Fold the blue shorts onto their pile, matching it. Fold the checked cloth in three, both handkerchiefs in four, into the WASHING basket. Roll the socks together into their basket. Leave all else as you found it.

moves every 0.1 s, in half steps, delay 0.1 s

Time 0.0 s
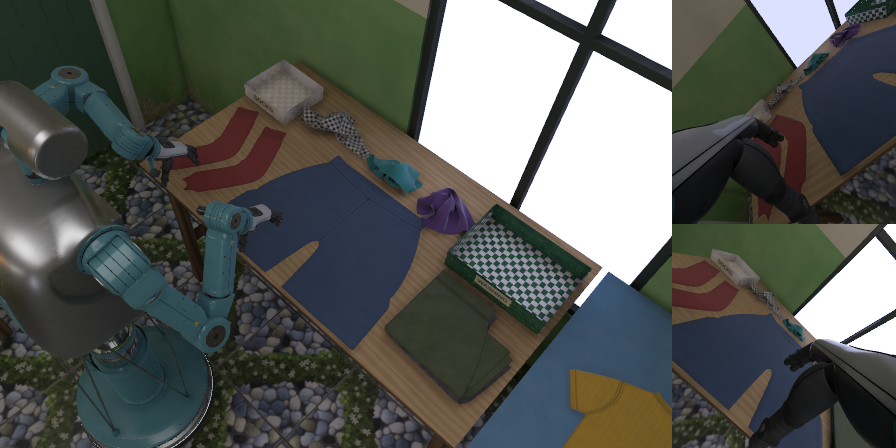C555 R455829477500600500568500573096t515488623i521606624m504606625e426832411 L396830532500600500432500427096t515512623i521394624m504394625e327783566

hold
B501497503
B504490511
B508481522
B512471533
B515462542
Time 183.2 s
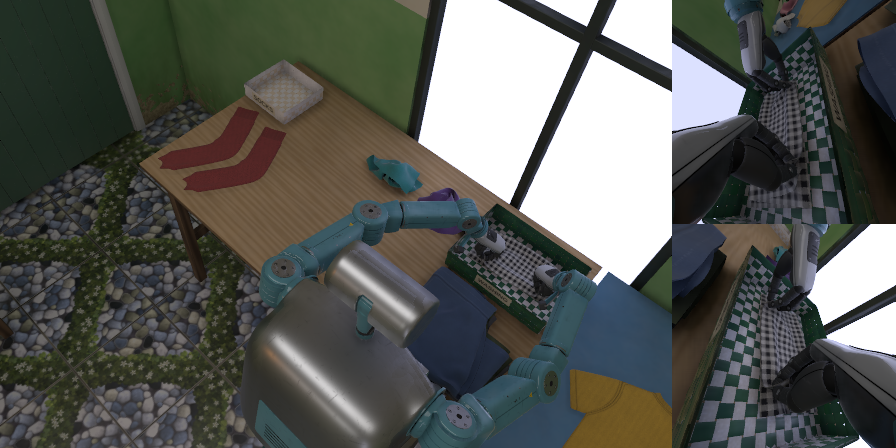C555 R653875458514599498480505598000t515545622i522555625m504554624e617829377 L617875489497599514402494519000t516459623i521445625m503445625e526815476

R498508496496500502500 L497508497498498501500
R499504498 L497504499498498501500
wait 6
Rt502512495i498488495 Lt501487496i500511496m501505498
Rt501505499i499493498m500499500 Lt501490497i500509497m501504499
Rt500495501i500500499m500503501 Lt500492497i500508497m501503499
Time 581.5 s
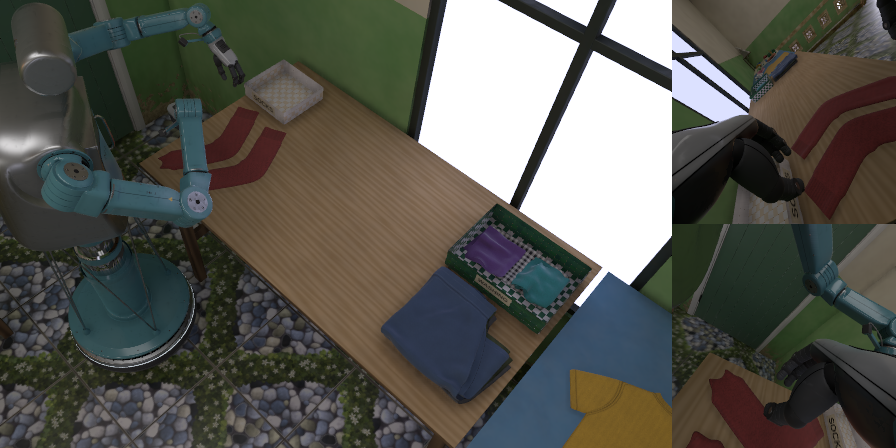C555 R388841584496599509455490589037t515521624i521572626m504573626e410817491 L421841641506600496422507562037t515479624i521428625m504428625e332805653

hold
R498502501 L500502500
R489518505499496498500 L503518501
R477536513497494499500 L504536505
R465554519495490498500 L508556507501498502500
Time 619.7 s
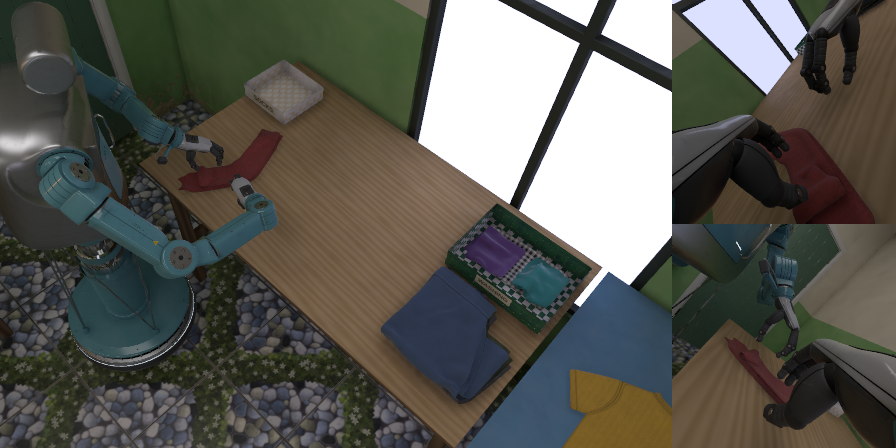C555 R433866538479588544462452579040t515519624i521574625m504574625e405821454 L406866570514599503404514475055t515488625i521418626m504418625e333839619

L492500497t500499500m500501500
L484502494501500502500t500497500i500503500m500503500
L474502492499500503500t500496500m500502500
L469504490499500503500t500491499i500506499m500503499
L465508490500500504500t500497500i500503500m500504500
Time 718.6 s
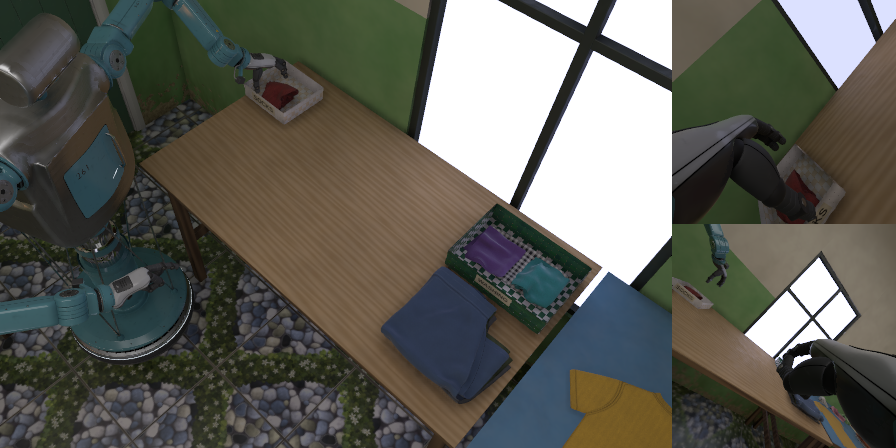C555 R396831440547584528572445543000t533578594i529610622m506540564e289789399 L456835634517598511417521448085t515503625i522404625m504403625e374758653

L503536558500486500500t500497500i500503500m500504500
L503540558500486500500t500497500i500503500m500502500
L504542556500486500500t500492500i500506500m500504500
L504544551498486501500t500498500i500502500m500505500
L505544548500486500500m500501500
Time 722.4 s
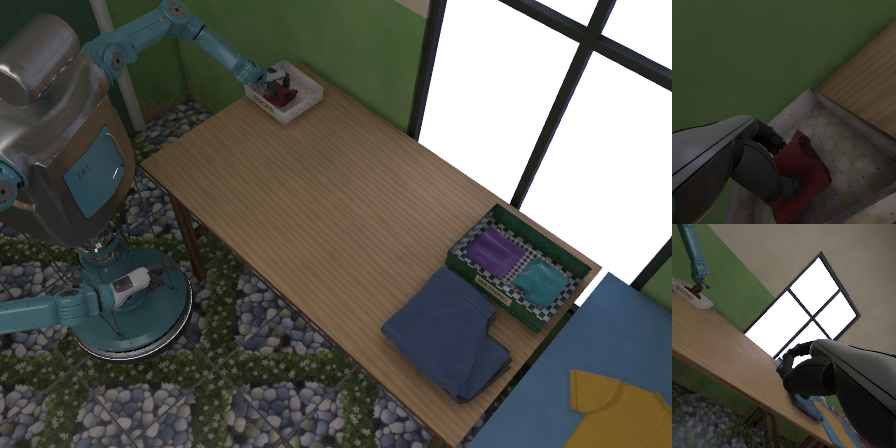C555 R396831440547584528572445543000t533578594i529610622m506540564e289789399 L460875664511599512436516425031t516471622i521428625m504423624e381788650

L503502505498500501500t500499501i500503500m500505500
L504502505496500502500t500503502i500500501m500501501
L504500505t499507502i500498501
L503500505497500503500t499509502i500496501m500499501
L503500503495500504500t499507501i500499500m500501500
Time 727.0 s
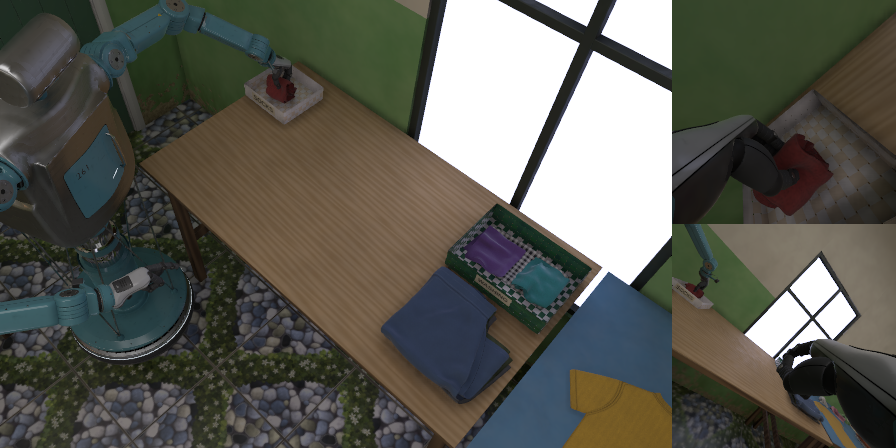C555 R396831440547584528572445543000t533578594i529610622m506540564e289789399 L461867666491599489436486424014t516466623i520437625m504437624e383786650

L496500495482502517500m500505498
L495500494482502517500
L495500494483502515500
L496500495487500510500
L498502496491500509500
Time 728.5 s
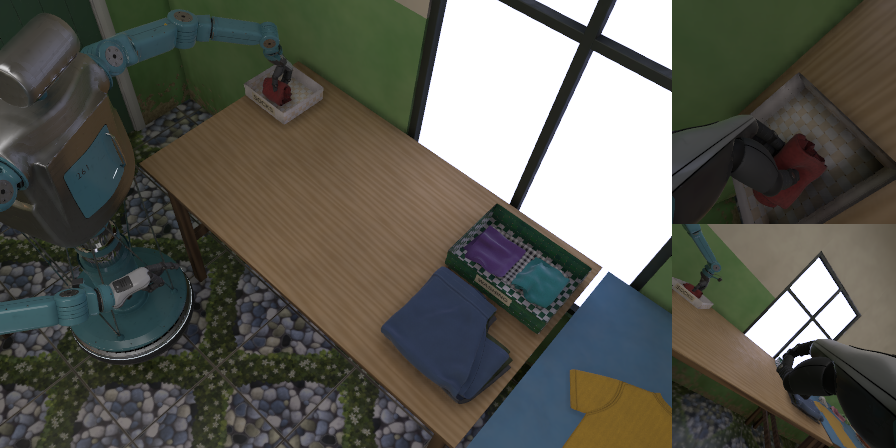C555 R396831440547584528572445543000t533578594i529610622m506540564e289789399 L458869663471590467441456432013t516466623i521438624m504438624e390794643

L498512496491500509500
L498510496493500508500
L497508497494500505500
L497508497495500504500
L499504498497500503500
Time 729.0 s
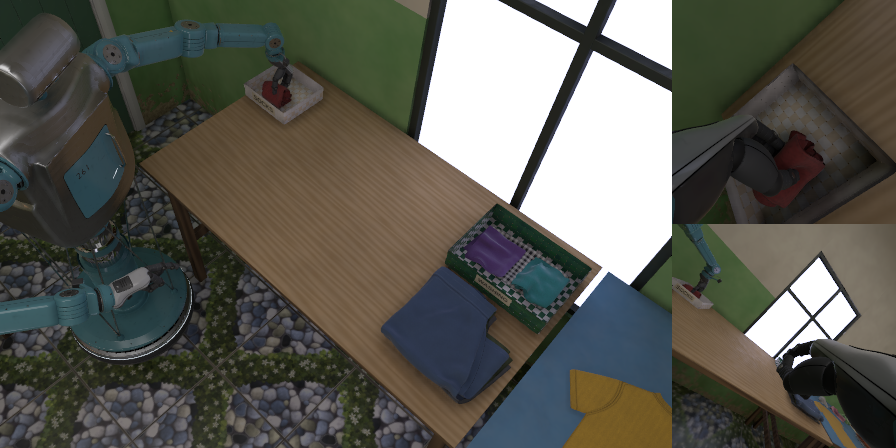C555 R396831440547584528572445543000t533578594i529610622m506540564e289789399 L458872662466585461444448435013t516466623i521438624m504438624e396798637

hold
hold
hold
hold
L499502503505500496500
L498502501509500491500
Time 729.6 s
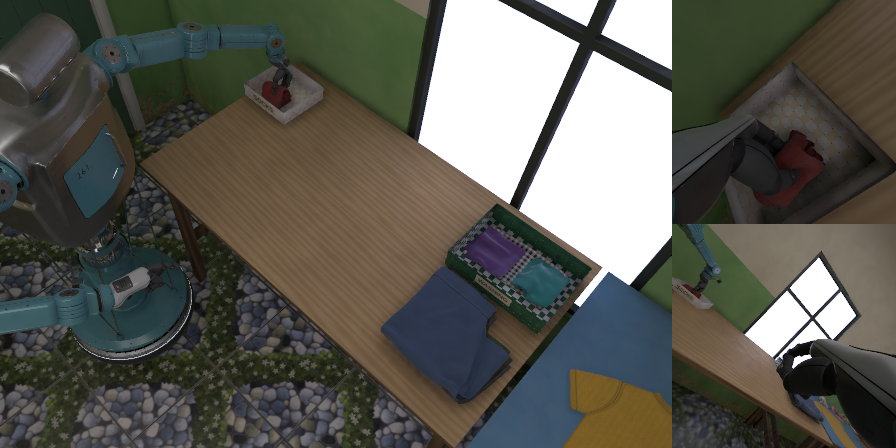C555 R396831440547584528572445543000t533578594i529610622m506540564e289789399 L458872661466585461444448435013t516466623i521438624m504438624e397798636

L498500501509500491500
L500498500509500491500t501484495i500510497m500504499
L503498501511500491500t501487496i500508498m500503499
L503500501511500491500t501488496
L501500502510500489500t500492498i500505499m500502500
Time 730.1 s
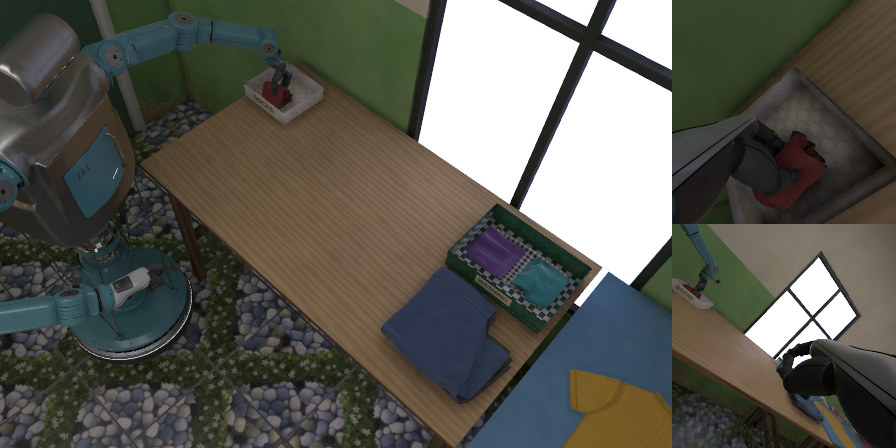C555 R396831440547584528572445543000t533578594i529610622m506540564e289790399 L458872662473592470440460431014t516466624i521437625m504437624e389795643

L501500502510500489500t500500499i500501500m500499501
L502500504511500491500t499507501i500495501m500495501
L503500503509500491500t499505500i500497500m500498500
L503498503509500491500t499508500i500494500m500494500
L503498503509500491500t500504500i500497500m500498500
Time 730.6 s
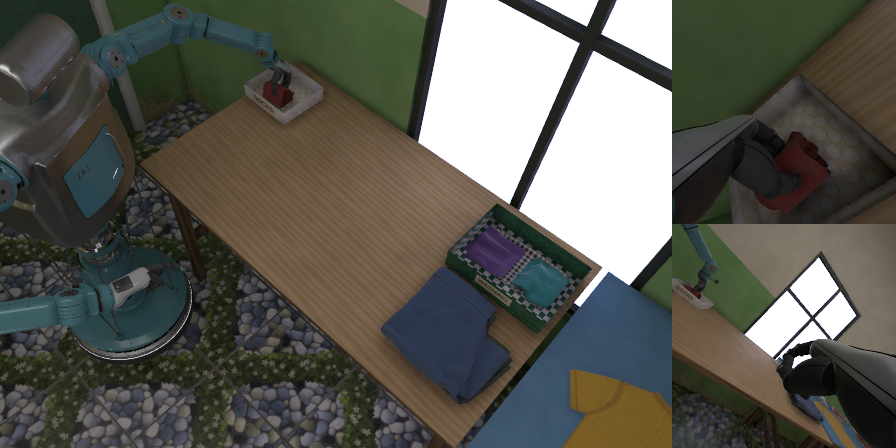C555 R396831440547584528572445543000t533578594i529610622m506540564e289790399 L459872663483596480437473427026t515474624i521433625m504433625e385791647

L505498506509500491500t500507500i500494500m500495500
L505498506509500491500t500503500i500498500m500498500
L505498506510500493500t500503500i500496500m500496500
L505498506510500493500i500499500
L504498505509500491500t500503500i500497500m500496500
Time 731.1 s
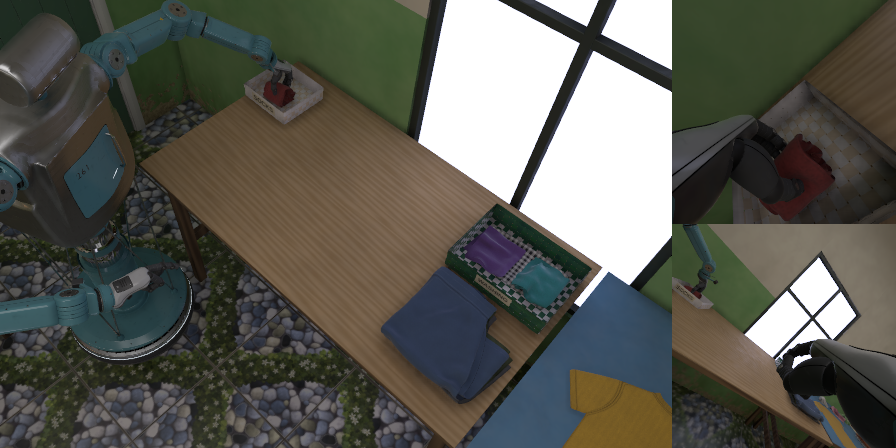C555 R396831440547584528572445543000t533578594i529610622m506540564e289789399 L461872665489599488435484426037t515480624i521427626m504428626e384789648

L504496505507500492500t500502500m500498500
L504496505506500495500t500504500i500496500m500496500
L504496505t501502500i500498500m500498500
L504494505503500497500t501504500i500496500m500496500
L504492505t500501500i500498500m500498500
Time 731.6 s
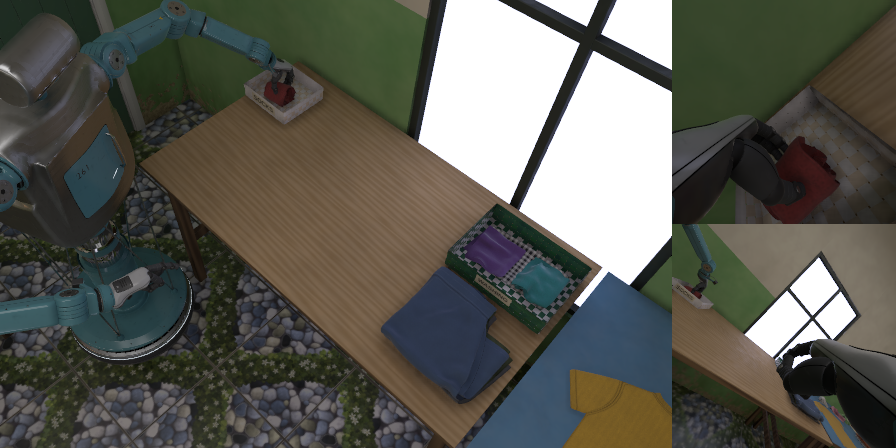C555 R396831440547584528572445543000t533578594i529610622m506540564e289789399 L462871667495600494435492425046t515484624i521423626m504423626e383788649

L503492505504500498500t500504500i500495500m500496500
L503490503504500498500t500502500i500498500m500498500
L503488501503500497500t500505500i500495500m500495500
L501486502503500497500t500502500i500499500m500498500
L498482501506502495500t500505500i500495500m500495500
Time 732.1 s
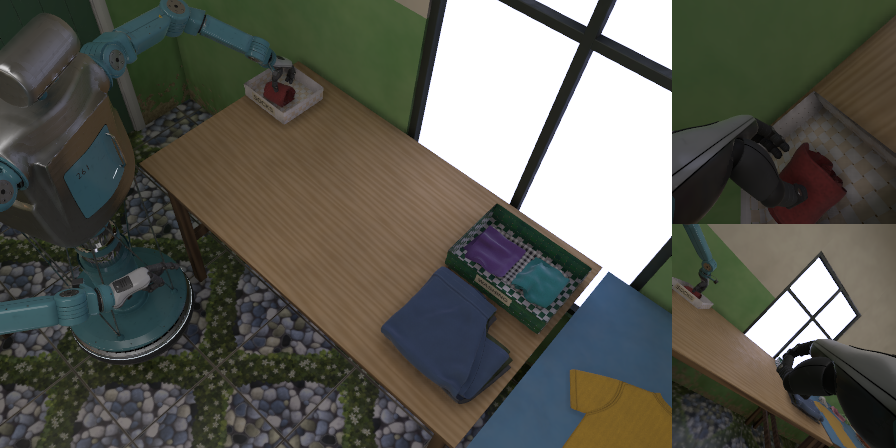C555 R396831440547584528572445543000t533578594i529610622m506540564e289789399 L463868668497600496435495425056t515488624i522418626m504417626e382786650

L497476497509504491500t500502500i500498500m500498500
L495468494511504491500t500505500i500495500m500496500
L493464490511504491500t500502500i500498500m501498500
L492464488511506491500t500505500i500496500m501496500
L491462484510508489500t500503500
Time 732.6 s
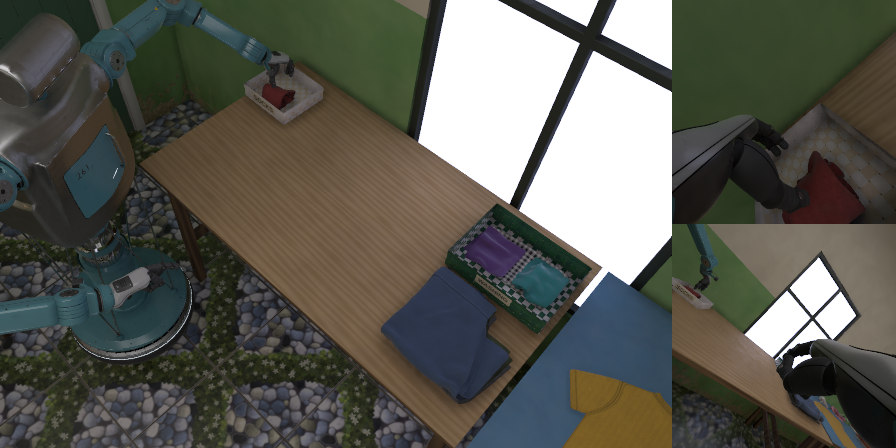C555 R396831440547584528572445543000t533578594i529610622m506540564e289789399 L462860666505600505432507427064t515492624i522414626m504414626e380778652

L486462474510510489500t500505500i500495500m500495500
L480458461510512489500t500503500i499497500m500497500
L476456452510512489500t500504500i499496500m500496500
L476460447510512489500t500503500
L484474465i500498500
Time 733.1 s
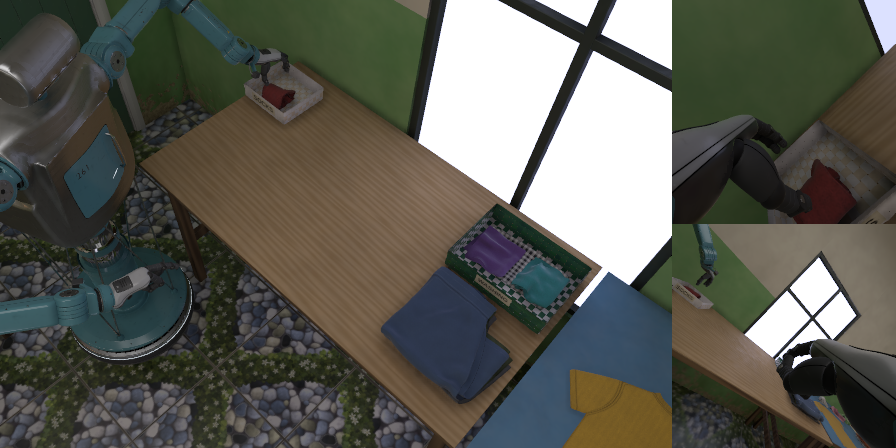C555 R396831440547584528572445543000t533578594i529610622m506540564e289789399 L458849657517598514427522435075t515498625i521408626m504408626e377765653

L494490487502504499500
hold
L501502502500500500500
hold
hold
L502492486500504500500t500501500i500499500m500498500
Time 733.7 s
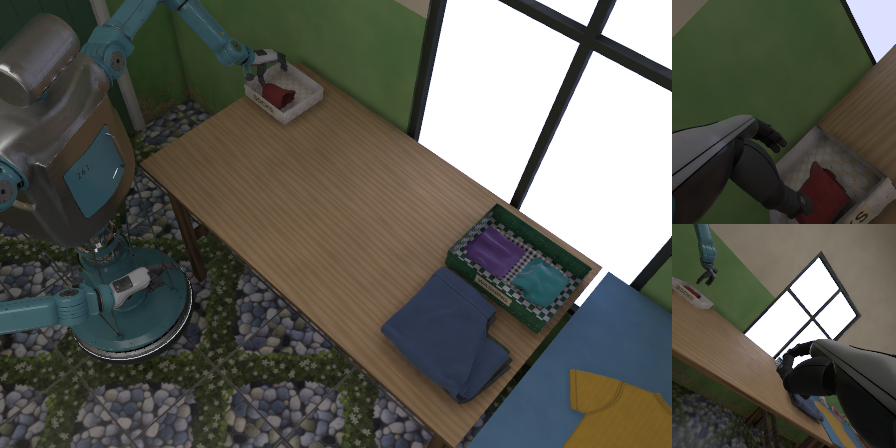C555 R396831440547584528572445543000t533578594i529610622m506540564e289789399 L456847654519597516426525438078t515500625i521407626m504407626e376762653

L503482468500508500500t500504500i500496500m500496500
L504470452500514500500
L505464438500518500500m500497500
L504464428500520500500t500503500i500497500m500497500
L505464421500520500500t500503500i500497500m500496500
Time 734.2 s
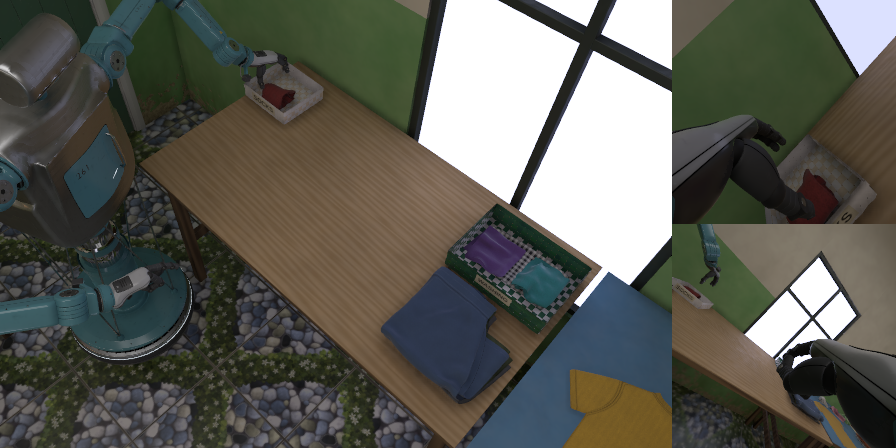C555 R396831440547584528572445543000t533578594i529610622m506540564e289789399 L457842645520597514420525445085t515503624i521403626m504403626e375759653

L505470416500522500500t501504500i500496500m500496500
L505478414500522500500
L504486412500522500500t500502500i500498500m500498500
L505490412499522498500t500502500i500499500m500498500
L505492410499522498500
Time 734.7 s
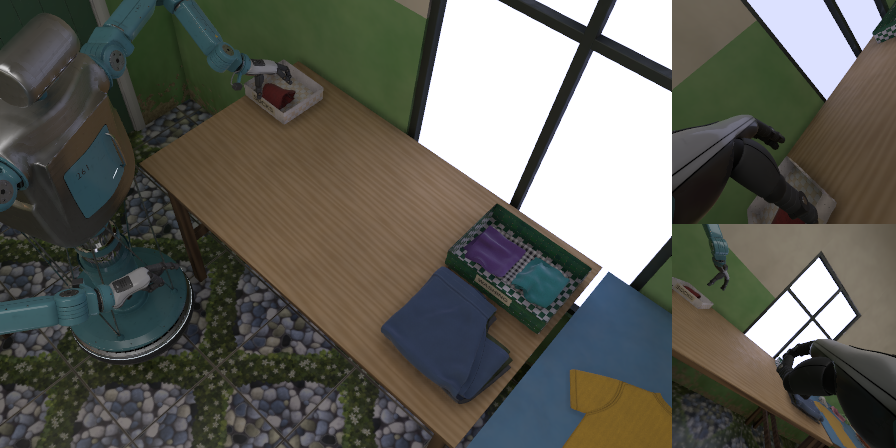C555 R396831440547584528572445543000t533578594i529610622m506540564e289789399 L459834622523597510411525462095t515508624i521398625m504399626e376762653

L505492410501522497500i500498499m500498499
L504492408501522497500t500501500
L503494406500522496500t500501500m500498500
L504494403500522496500t500501500i500499500
L503496402501522497500t500501500i500499500
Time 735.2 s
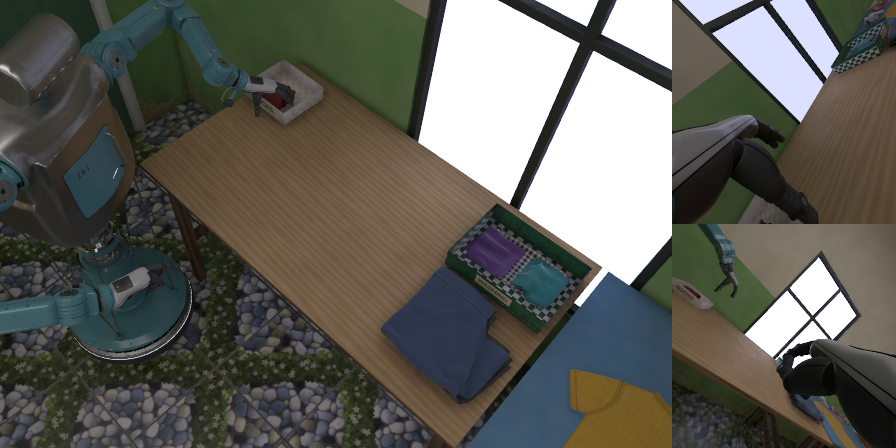C555 R396831440547584528572445543000t533578594i529610622m506540564e289789399 L460832595527596505406528482096t515510624i521396625m504396625e384787649

L502496400499524498500i500499500m500499500
L503498402498522496500t500501500i500499500e538564449
L503498406500520496500
L501498411501520497500t500501500m500499500
L500500428499516498500t500501500
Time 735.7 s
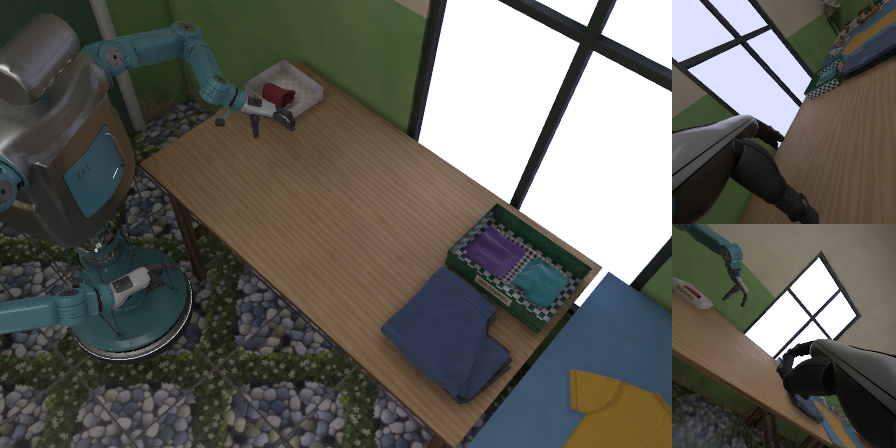C555 R396831440547584527572446543000t533578594i529610622m506540564e289789399 L461831571530595500405530500096t515511623i521395625m504394625e392802638

L502500446499512498500
L501500473
L500500491
hold
hold
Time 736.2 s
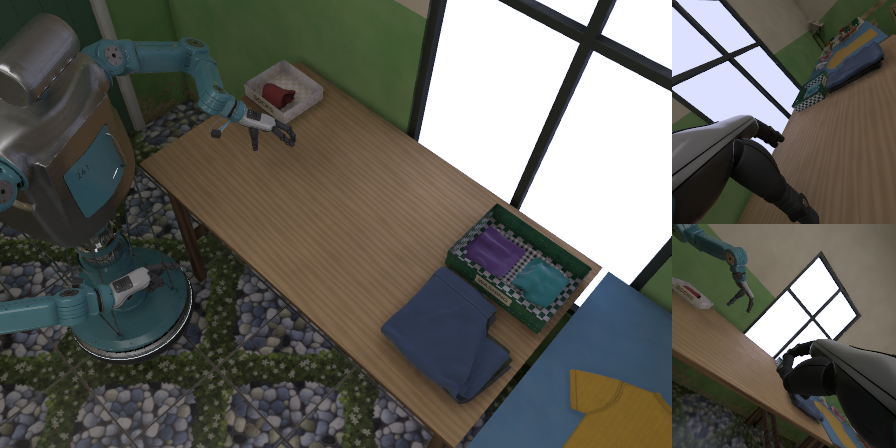C555 R396831440547584528572445543000t533578594i529610622m506540564e289789399 L461831559531595498405531508096t515512623i521396625m504394625e397808630

hold
Rt499494508i499500500m500499504
Rt497472524i496499501m499500523
Rt491443531i494497502m499526553
Rt485422522i493496503m499559556
Rt486439509m499559538
Rt490459497i498498501m499540511
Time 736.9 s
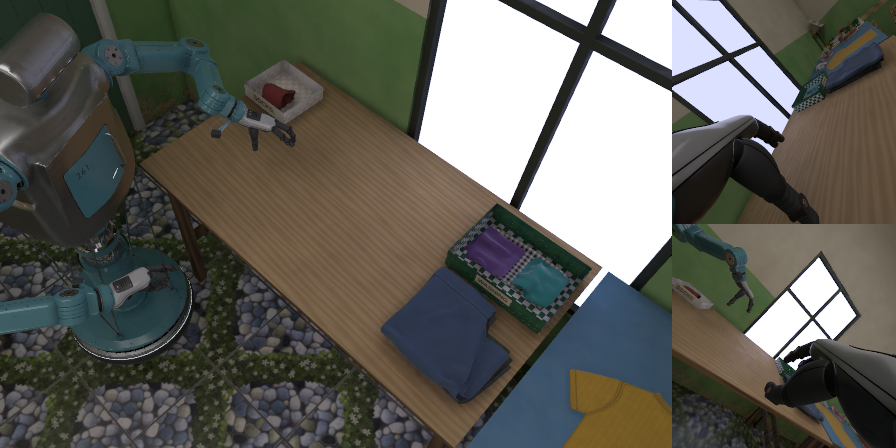C555 R396831440547584528572445543060t523515628i522607624m505574622e289789399 L461831559531595497405531508096t515512623i521396625m504394625e397808630

Rt495482496m499521500
Rm500511499
hold
hold
hold
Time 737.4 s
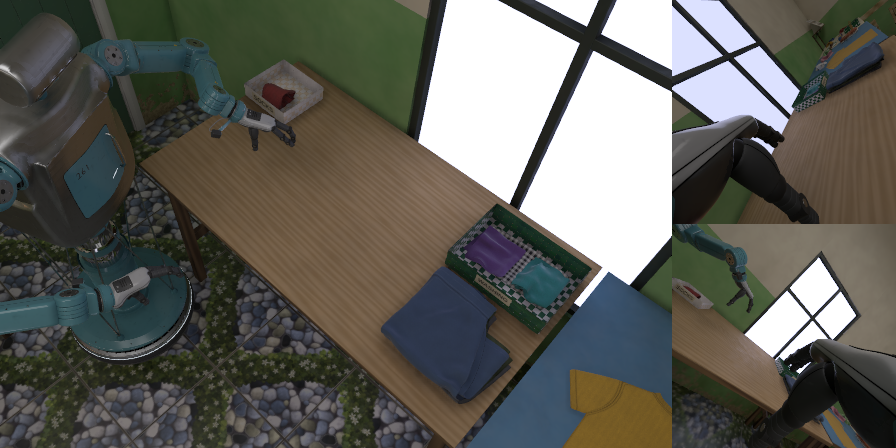C555 R396831440547584528572445543096t515488623i521606624m504606625e289789399 L461831559531595497405531508096t515512623i521396625m504394625e397808630

hold
hold
hold
hold
hold
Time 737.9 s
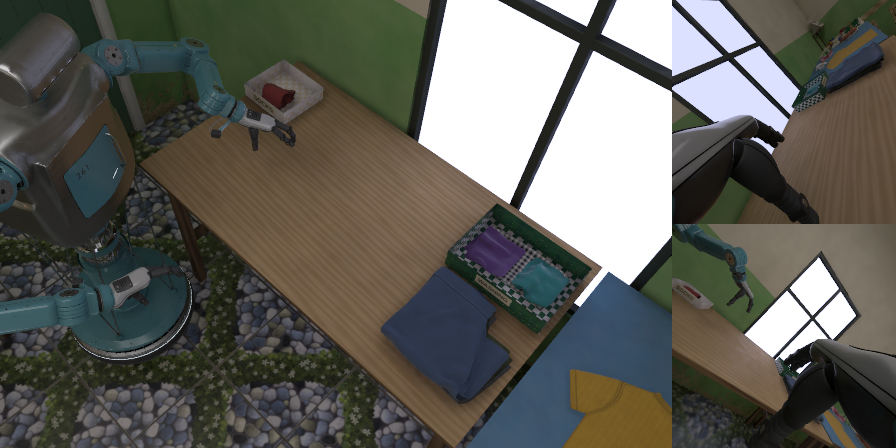C555 R396831440547584528572445543096t515488623i521606624m504606625e289789399 L461831559531595497405531508096t515512623i521396625m504394625e397808630

hold
hold
hold
hold
hold
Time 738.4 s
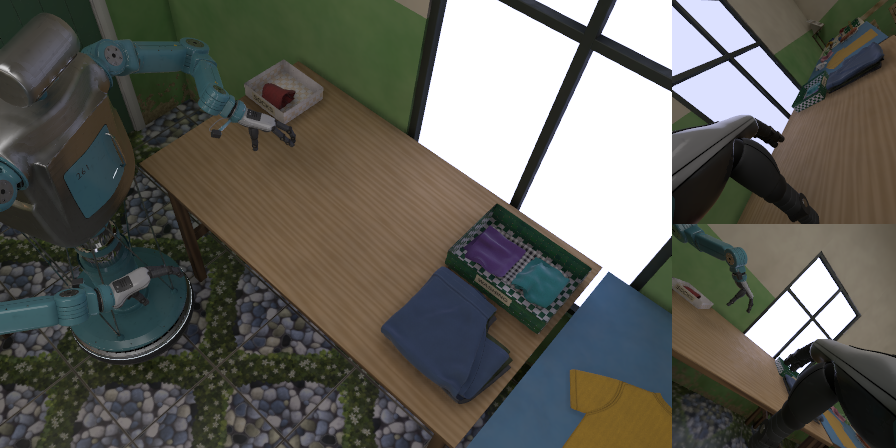C555 R396831440547584528572445543096t515488623i521606624m504606625e289789399 L461831559531595497405531508096t515512623i521396625m504394625e397808630

done
